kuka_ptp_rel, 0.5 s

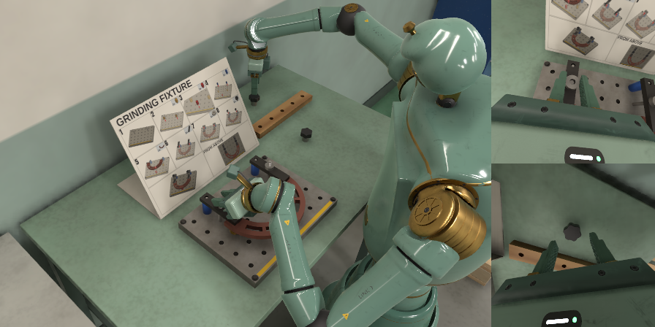R joints 109 56 -119 67 130 -90 -151, 545 -482 80, -1 -1 -100, 8 -100 1, 58. L joints 44 31 -44 124 52 -88 -124, 530 84 117, 69 -39 -62, -49 -87 -1, 25. Torso joints 306. Base. Camera 351 804 960, 12 -71 -70, -98 -20 3

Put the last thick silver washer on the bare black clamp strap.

R: PTP_REL {A1 -0.03, A2 -0.03, A3 0.01, A4 -0.08, A5 0.02, A6 0.00, A7 -0.04}
L: PTP_REL {A1 -1.96, A2 0.30, A3 -0.94, A4 -1.31, A5 -3.25, A6 3.72, A7 -1.59}
L: GRIP(0.1)
